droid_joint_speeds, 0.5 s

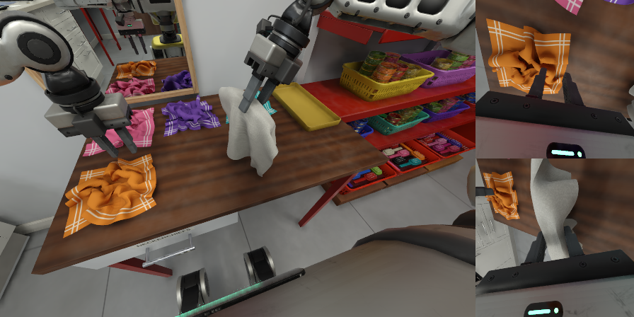R joints 111 55 -97 107 -58 75 30, 412 -147 898, -1 46 -89, 35 -83 -43, 35. L joints 98 41 -91 103 97 -93 63, 438 160 827, 0 0 -100, 2 -100 0, 31. Torso joints 232. Base. Head -17 50. Camera 113 -23 1100, 61 -19 -77, -30 -96 0

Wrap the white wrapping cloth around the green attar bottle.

[-0.13, 0.28, 0.05, 0.00, 0.30, -0.16, 0.11, 0.73, 0.00, 0.00, 0.00, 0.00, 0.00, 0.00, 0.00, 0.72, 0.000, 0.000, 0.000, 0.000, 0.00, 0.00]
